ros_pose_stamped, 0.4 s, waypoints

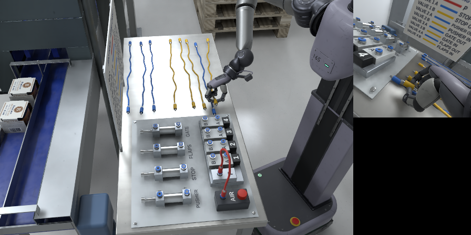R 378 -198 19, 24 35 -91, 93 -33 12, 3, tips 14 27 90, 15 47 92, 6 38 52, -8 36 47. Base. Camera 884 559 893, -29 -62 -73, -91 42 -1
pose: {position: {x: 0.3780, y: -0.1981, z: 0.0190}, orientation: {x: -0.791, y: -0.573, z: -0.205, w: 0.071}}
gripper: {position: 0.0027}
thumb: {thumb_x: 0.0142, thumb_y: 0.0271, thumb_z: 0.0904}
index: {index_x: 0.0154, index_y: 0.0474, index_z: 0.0917}
middle: {middle_x: 0.0056, middle_y: 0.0376, middle_z: 0.0523}
ring: {ring_x: -0.0083, ring_y: 0.0358, ring_z: 0.0466}
base: {forward: 0.0000, left: 0.0000, turn_left: 0.000}

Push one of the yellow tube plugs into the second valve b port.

pose: {position: {x: 0.4192, y: -0.1817, z: 0.0480}, orientation: {x: -0.746, y: -0.622, z: -0.167, w: -0.170}}
gripper: {position: 0.0000}
thumb: {thumb_x: 0.0152, thumb_y: 0.0338, thumb_z: 0.0878}
index: {index_x: 0.0165, index_y: 0.0409, index_z: 0.0881}
middle: {middle_x: 0.0055, middle_y: 0.0377, middle_z: 0.0530}
ring: {ring_x: -0.0083, ring_y: 0.0358, ring_z: 0.0465}
